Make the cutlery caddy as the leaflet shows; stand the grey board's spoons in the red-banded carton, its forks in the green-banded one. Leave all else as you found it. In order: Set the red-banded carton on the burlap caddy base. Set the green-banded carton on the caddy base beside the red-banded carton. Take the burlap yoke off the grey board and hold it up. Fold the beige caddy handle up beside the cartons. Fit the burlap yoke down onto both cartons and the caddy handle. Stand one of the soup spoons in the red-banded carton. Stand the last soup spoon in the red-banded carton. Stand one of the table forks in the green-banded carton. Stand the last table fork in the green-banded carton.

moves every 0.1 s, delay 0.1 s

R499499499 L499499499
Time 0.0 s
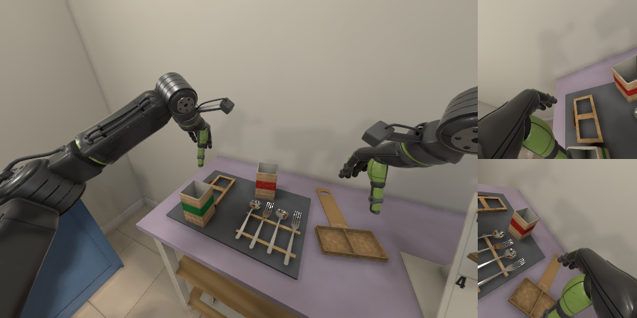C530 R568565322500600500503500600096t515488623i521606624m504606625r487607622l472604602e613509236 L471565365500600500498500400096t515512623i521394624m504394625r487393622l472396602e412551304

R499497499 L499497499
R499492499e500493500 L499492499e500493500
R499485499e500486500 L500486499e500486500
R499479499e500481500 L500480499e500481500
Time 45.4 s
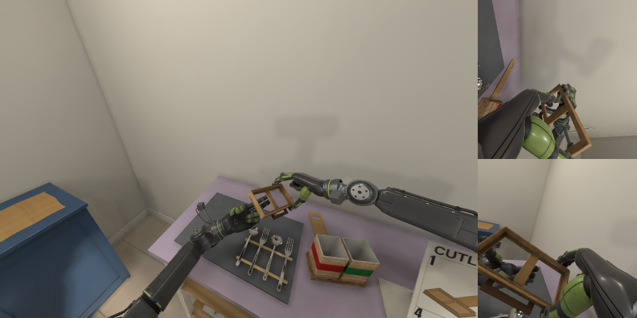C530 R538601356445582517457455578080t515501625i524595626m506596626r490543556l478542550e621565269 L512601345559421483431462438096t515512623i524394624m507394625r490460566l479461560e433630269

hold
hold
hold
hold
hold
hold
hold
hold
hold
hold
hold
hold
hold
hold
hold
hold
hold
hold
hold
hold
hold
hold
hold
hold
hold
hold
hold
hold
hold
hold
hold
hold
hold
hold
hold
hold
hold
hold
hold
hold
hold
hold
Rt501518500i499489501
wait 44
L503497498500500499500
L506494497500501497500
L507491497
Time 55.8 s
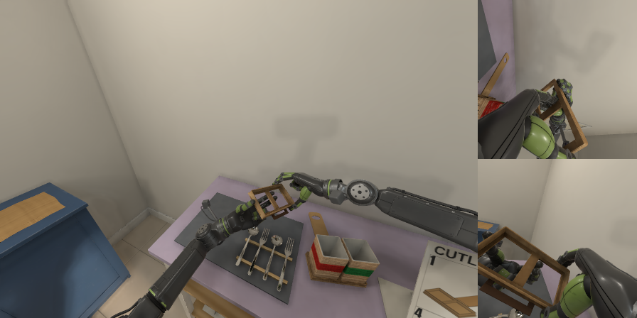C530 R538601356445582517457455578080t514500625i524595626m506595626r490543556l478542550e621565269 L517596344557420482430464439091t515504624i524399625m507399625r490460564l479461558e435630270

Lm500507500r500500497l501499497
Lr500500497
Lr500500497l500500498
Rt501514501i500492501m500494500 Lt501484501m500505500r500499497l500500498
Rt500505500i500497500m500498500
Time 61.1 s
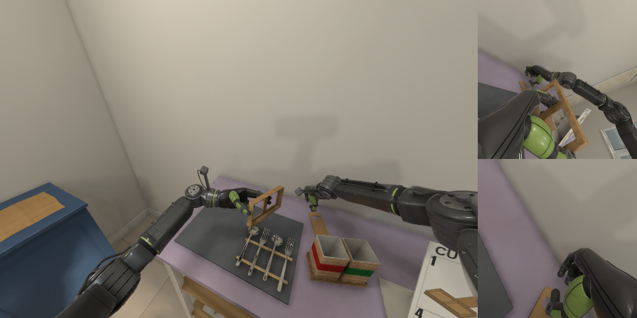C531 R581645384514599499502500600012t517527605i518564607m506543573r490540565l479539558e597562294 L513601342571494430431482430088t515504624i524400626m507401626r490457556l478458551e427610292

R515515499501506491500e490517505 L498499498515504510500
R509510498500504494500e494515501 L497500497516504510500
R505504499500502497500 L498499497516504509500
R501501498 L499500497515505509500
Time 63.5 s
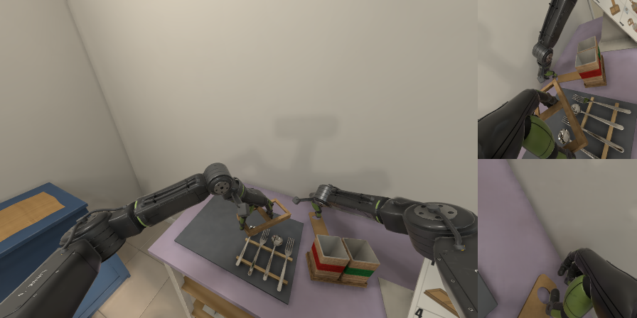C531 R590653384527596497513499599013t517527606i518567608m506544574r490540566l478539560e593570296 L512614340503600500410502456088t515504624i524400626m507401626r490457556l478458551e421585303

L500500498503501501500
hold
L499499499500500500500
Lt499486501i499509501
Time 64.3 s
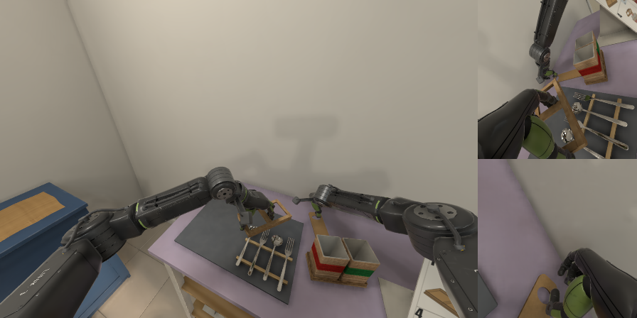C531 R590654384527596497513499599013t517527606i518567608m506544574r490540566l478539560e593571296 L513615340500600505410503457088t514504624i523401625m507401626r490457556l478458551e421585303

R499512499 Lt502486502i499508502
R499510499
R499507499 L499499498
R499503498
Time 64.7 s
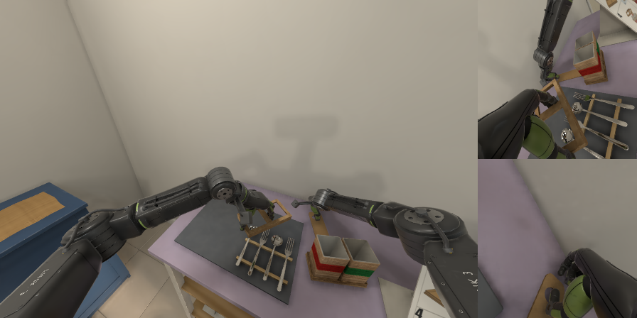C531 R590659385527596497514499599013t517527606i518567608m506544574r490540566l478539560e591575297 L513615340500600505410503457088t515504624i523400626m507401626r490457556l478458551e421585303

R499501498
R499501498
Rt500501500i500499501
Rt500505500i500496501
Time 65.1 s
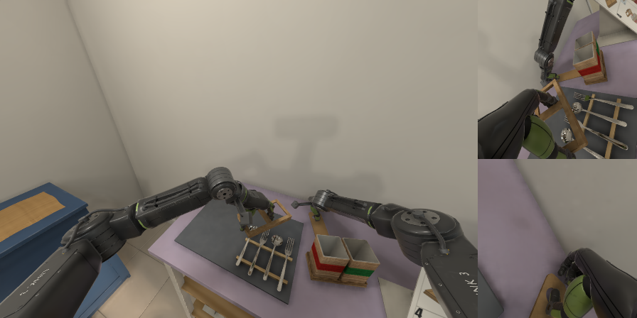C530 R590660385527596498514498599013t517527606i518567607m506544574r490540566l478539560e590575297 L513615340500600505410503457088t515504624i523400626m507401626r490457556l478458551e421585304

hold
Ri500495500
Rt500497500i500495500
Rt500497500
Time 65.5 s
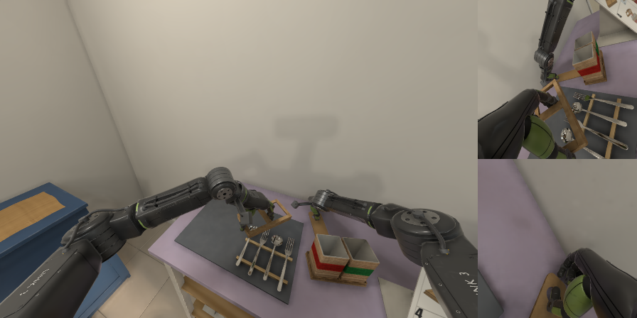C530 R590660385527596498514498599007t517531606i518563607m506544574r490540566l478539560e590575297 L513615340500600505410503457088t515504624i523400626m507401626r490457556l478458551e421585303

Rt500499500i500499500
Rt500504499i500498499m500500499r500500499l501500499
Rt501507498i501495498m500500497r500500497l501500497
Rt501507497i501494497
Rt501508497i501492497m500500497r500500497l501500497
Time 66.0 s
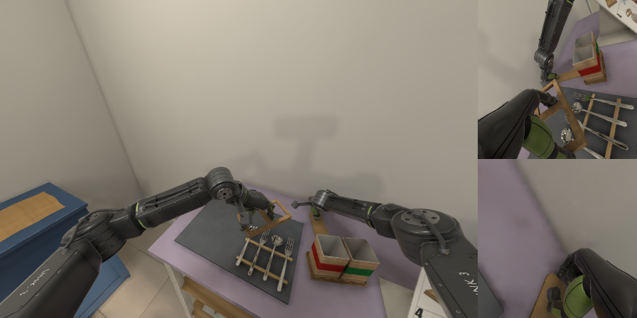C530 R590660385527596498514498599007t517530606i518561607m506544573r490540565l479539558e590575297 L513615339500600505410503457088t515504624i523400626m507401626r490457556l478458551e421585303

Rm500500497r500500497
Rt501507497m500500497l500500498
Rm500500497r500500497l500500498
hold
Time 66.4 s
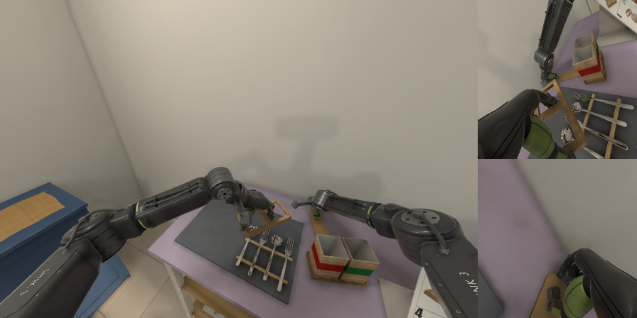C530 R590660385527596498514498599007t517531606i518562607m506544569r490540561l479540555e590575297 L513615340500600505410503457088t515504624i523400626m507401626r490457556l478458551e421585304

Rm500500497r500501497l500501498
R500498497501500499500
R500492497503500499500m500500497r500501498l500501498
R499484497506500499500
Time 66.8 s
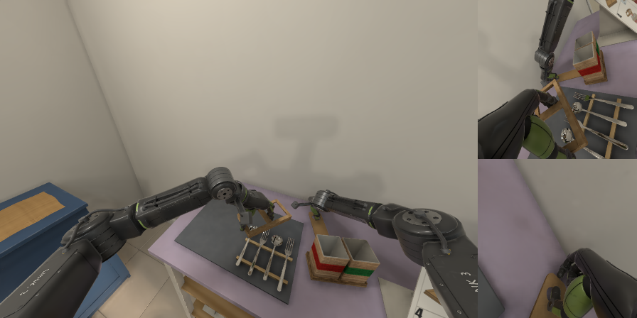C531 R590660385528596499513497599007t517531607i518562608m506544565r490541558l479541553e591575297 L513615340500600505410503457088t515504624i523400626m507401626r490457556l478458551e421585303

R499477496509500498500t501505497i501494497m500501498r500501499l500501499e514485494
R499474493512500498500t501502498i501496498e517484492 Lt500486501
R498471491513500498500m500501501r499502500e521488487
R497470489514500498500t500503498e522491484
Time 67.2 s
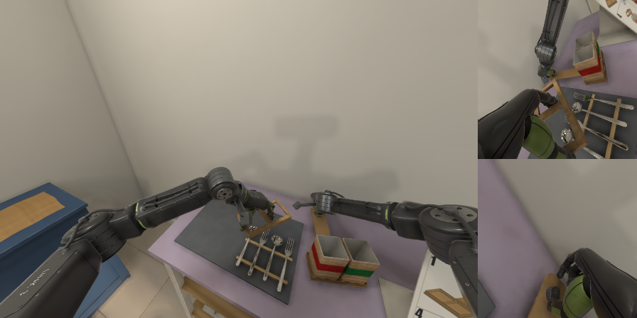C531 R590650384530594514513482597007t518531607i518561608m506545563r490542557l478542551e598569293 L513615339500600505410503457088t515504624i523400626m507401626r490457556l478458551e421585303

R498470488516500498500t500504498i501495498m500500501
R498471486516500498500t500505497i501494498m500500499r500500499
R497472484517500498500i501494497
R497473482517500498500t500507496i501493497
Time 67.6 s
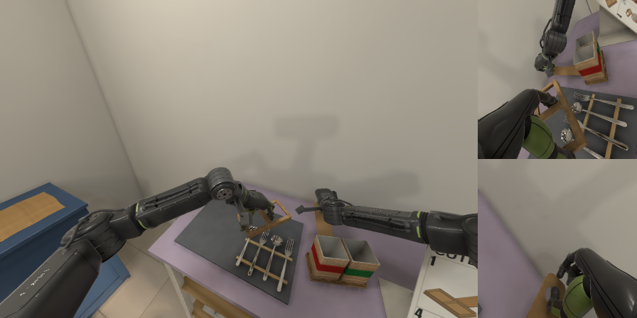C530 R589637379533587536512458590007t518531607i518561608m506545563r490543557l478542551e608566285 L513615339500600505410503457088t515504624i523400626m507401626r490457556l478458551e421585303

R497474480517500497500
R497476478517500497500i501492497r500501499e511501487
R496478477517500498500e510503487
R496480476517500498500e509507487
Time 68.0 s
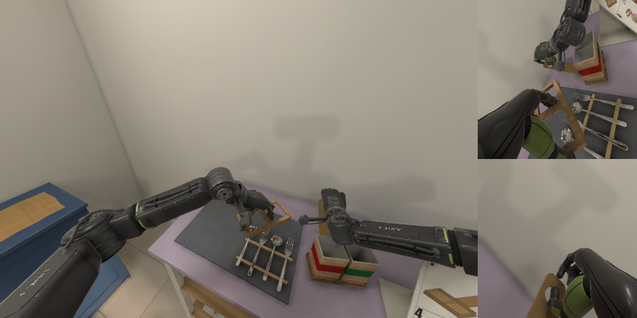C530 R588625372535573558510435576007t518531607i518561608m506545563r490543556l478542551e615567278 L513615340500600505410502457088t515504624i523400626m507401626r490457556l478458551e421585303

R497481474517501497500e508507488
R497483473516501497500e506507490 L502499499
R496485472517501497500e504510492 L507499500
R496487471517500497500e503510493 L517499501499500500500
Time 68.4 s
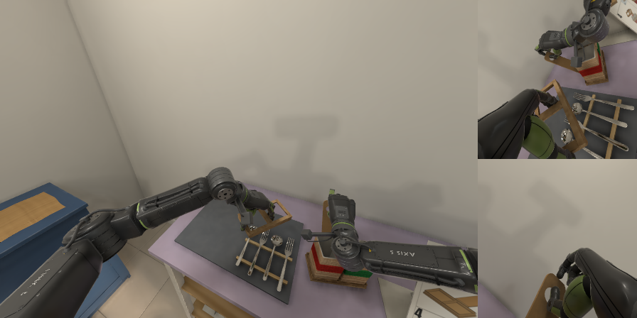C530 R587616361538554575508417556007t518530607i518561608m506545563r490543556l478542551e619570272 L514616340500600505410503457088t515504624i523400626m507401626r490457556l478458551e421585304

R497489470517500497500e502510494 L528499503498500499500
R497492470517501497500e501515494 L538498503497501498500
R496494471516501497500e501519492 L543499504
R496496474514500498500e500522490 L544499503498500499500
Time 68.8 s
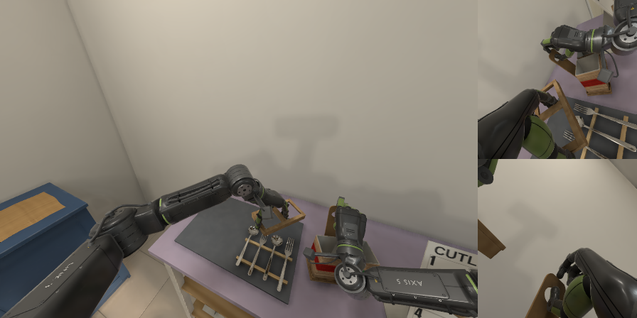C530 R585610349539531586505405532007t518531607i518561608m506545563r490543556l478542551e621575268 L528615341502600501409502458088t515504624i523400626m507401626r490457556l478458551e433585307

R497498479510500498500e500518491 L542498501498500499500
R498499487506501498500e500512494 L536498499
R499500495 L529498497500500499500e528493499
L520498497e518491500
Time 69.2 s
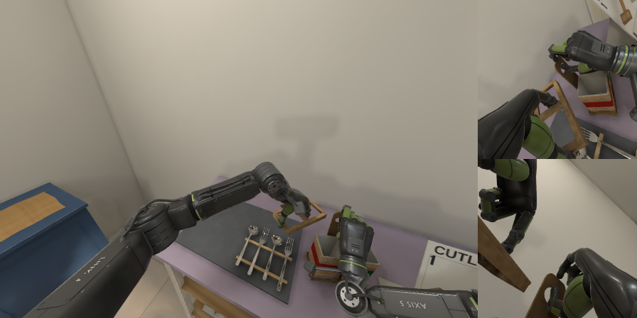C530 R584609341540518590503402519007t518530608i518561608m506545563r490543556l478542551e621582264 L545615342502600499409501458088t515504624i523400626m507401626r490457556l478458551e450582308

R499500499500500500500t499505496i501495498 L512499497e510490501
Ri501496498 L505500498
Ri501495497
R499500499t499503497i500497498 L499499499
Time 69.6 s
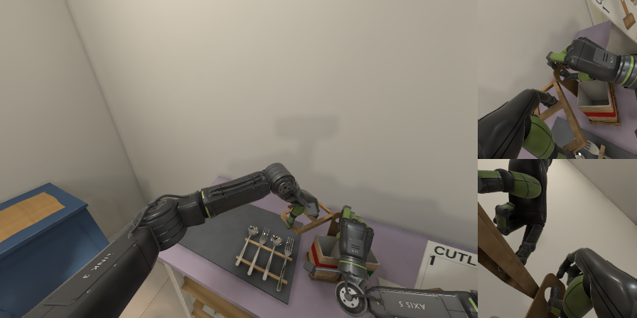C530 R584609341540518590503402518007t518531607i518561608m506545563r490543556l478542551e620582264 L550615341503600499409502458088t515504624i523400626m507401626r490457556l478458551e456579308

Rm500500501r500499501
Rl501500501
Rt499502498m500500502r500499501 L500499497
Rr500500501 L500500496502501500500e499496501
Rt500501500i500498500m500499500 L500500496e498495501
Rt500499501i500500499m500500499r500500499l500500499 L499499498
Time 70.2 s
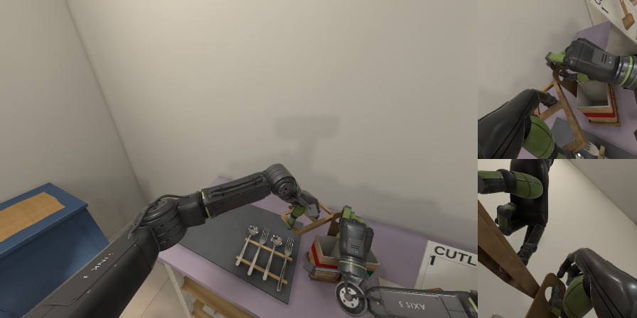C530 R584609341540518590503402519007t517532606i518562608m506545565r490542557l479542552e621582264 L551616341503600500409502458088t515504624i523400626m507401626r490457556l478458551e456578308

Rt501497501i500502500r500500499
Rt500495501i499505500
Rt500495500l500500501
Rm500499505r500500503l501498503
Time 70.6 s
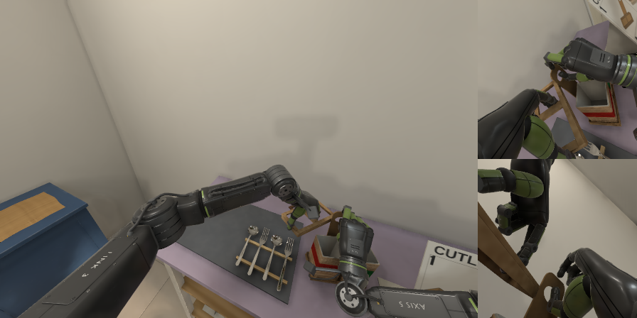C530 R584609341540519590503402519011t517529607i518564608m506545564r490542557l478542551e620582264 L551616341503600500409503458088t515504624i523400626m507401626r490457556l478458551e455577308

Ri500501500m500500506r500499504l500498505
Rm500500506r500499503l500499503
R497498496m500500505r500498504l500500502
R495497490m500499504r500498504l500500502e502505493
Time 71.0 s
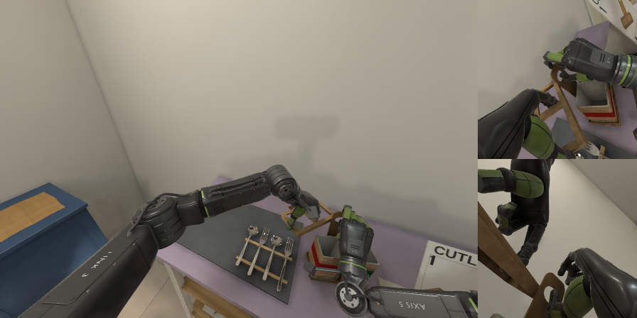C530 R584609341540518590503402519015t517526607i517567608m506544570r490541560l478540555e621582264 L551616341503600500409503458088t515504624i523400626m507401626r490457556l478458551e455577308

R494494486496500499500e506501488
R494491487490499498500r500500502l500500502
R495490490486498497500m500500501r500500502
R497491494484497496500l501500502
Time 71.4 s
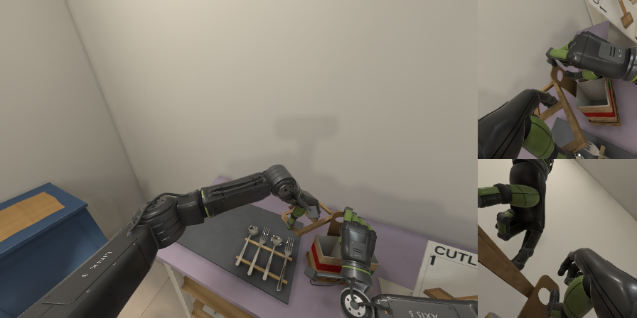C530 R582608337540525588501404526014t517526607i517567608m506543573r490540564l478540558e623581260 L551616341503600500409503458088t515504624i523400626m507401626r490457556l478458551e455577308

R499492498483496497500r500501501
R500493499483496498500t500499500i500501500
R500493499482496498500t498488502i498513502
R501493500482496498500t498485511i497521515
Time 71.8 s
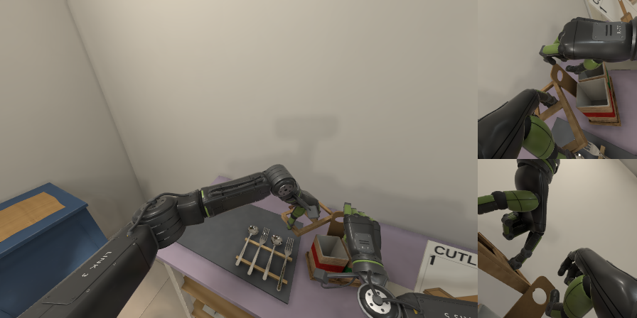C530 R582605336537545581495413550015t517526607i517568608m506543574r490540566l479540559e628573252 L551616341503600500409503458088t515504624i523400626m507401626r490457556l478458551e455577309

R502493501483495499500t499478517i498532516
R502494502483495500500t500474513i500523510
R503495503483495500500t502480505
R504495503482494500500t500490500i501502500
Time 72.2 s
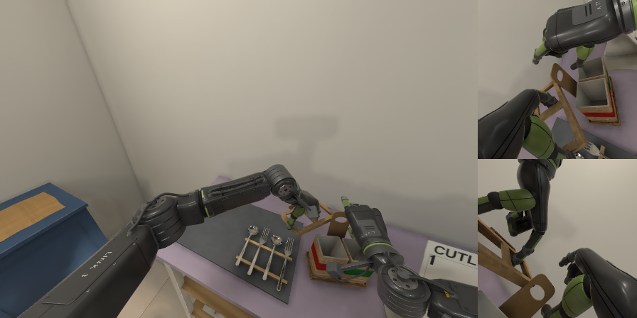C530 R583604336533565569490430571058t516500624i514602625m506543574r490541566l479540559e631567244 L551616341503600500409503458088t515504624i523400626m507401626r490457556l478458551e455577309

R504496504483494501500t499497499
R505497504483494501500 Lt501486502i501509502m499505500
R505498505483493501500t499500500
R506498505483493502500
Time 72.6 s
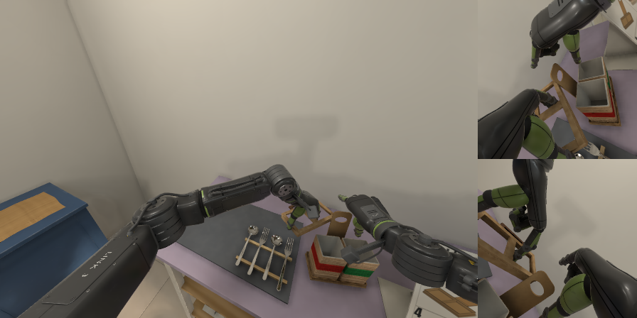C530 R585604338528581552483451586069t515489623i515602625m506543574r490541566l479540559e632563240 L551616341503600500409503458088t515504624i524400626m506401626r490457556l478458551e455577309

R506499505484493502500
R506500505484492502500
R507502505484492502500
R507503505484492502500
